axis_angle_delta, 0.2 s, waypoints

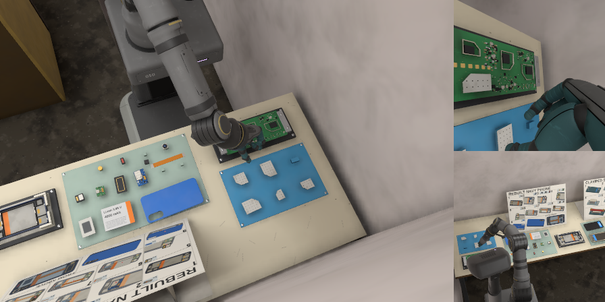R 521 135 74, 42 13 -90, -49 86 -11, 21, tips 13 16 104, 13 63 105, 6 36 62. Base. Camera 789 -76 879, -34 17 -93, 36 93 4

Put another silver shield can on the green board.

position: 2.0 0.7 0.2; rotation: 0.49 -0.03 -0.87 22.4; gripper: 2.2; thumb: 0.0 0.0 0.0; index: 0.0 0.0 0.0; middle: 0.0 0.0 0.0
base: 0.0 0.0 0.0
